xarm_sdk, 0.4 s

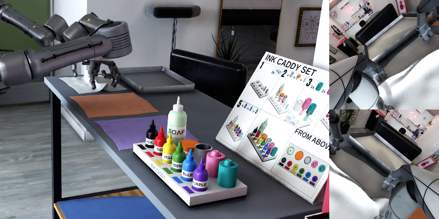R 621 61 24, 6 -1 -100, 99 -13 6, 66, tips 12 10 134, 26 93 136, 6 92 136, -11 43 71. L 638 247 23, 5 -1 -100, -97 23 -5, 65, tips 12 -11 134, 26 -93 135, 7 -93 135, -11 -43 71. Base. Camera -294 -1547 525, 58 76 -31, 81 -59 6
right.set_servo_cartesian([620.6, 61.4, 23.6, 176.7, 0.1, 82.7])
right.set_gripper_position(543)
right.move_thumb(11.9, 10.1, 134.3)
right.move_index(25.8, 92.7, 135.5)
right.move_middle(6.5, 92.5, 135.8)
right.move_ring(-10.7, 43.4, 71.0)
left.set_servo_cartesian([638.3, 246.9, 22.6, -177.0, 0.2, -103.3])
left.set_gripper_position(535)
left.move_thumb(12.1, -11.2, 134.1)
left.move_index(25.9, -92.6, 135.2)
left.move_middle(6.9, -92.7, 135.3)
left.move_ring(-10.7, -43.1, 71.4)
base.move(0.0, 0.0, 0.0)

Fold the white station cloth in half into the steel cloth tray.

right.set_servo_cartesian([614.5, 62.5, 19.6, 178.9, 0.2, 82.7])
right.set_gripper_position(553)
right.move_thumb(12.2, 8.7, 134.1)
right.move_index(25.7, 92.7, 135.6)
right.move_middle(6.3, 92.7, 136.0)
right.move_ring(-10.7, 43.5, 70.9)
left.set_servo_cartesian([633.0, 247.5, 18.8, -179.0, 0.2, -103.4])
left.set_gripper_position(552)
left.move_thumb(11.6, -9.3, 134.0)
left.move_index(25.8, -92.8, 135.2)
left.move_middle(6.8, -92.1, 135.3)
left.move_ring(-10.7, -43.1, 71.5)
base.move(-0.1, 0.2, 0.0)
